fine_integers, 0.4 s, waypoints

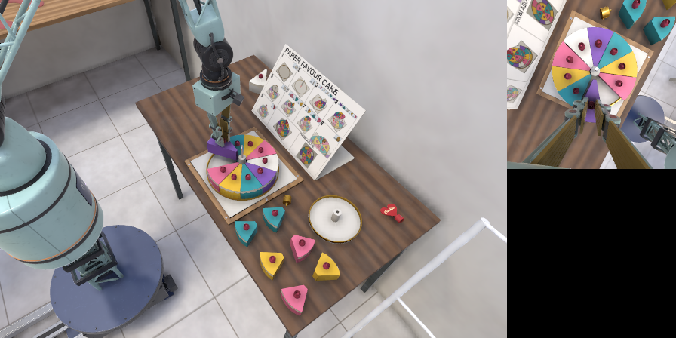R 602 -108 129, 0 0 -100, -95 -30 0, 18. Base. Camera 265 -797 971, 33 49 -80, 83 -56 0
60168,-10772,12880,25325,-18539,-51,1758,0,0,0

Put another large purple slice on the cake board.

60642,-11543,9700,25334,-18555,44,1209,-18,-1,1
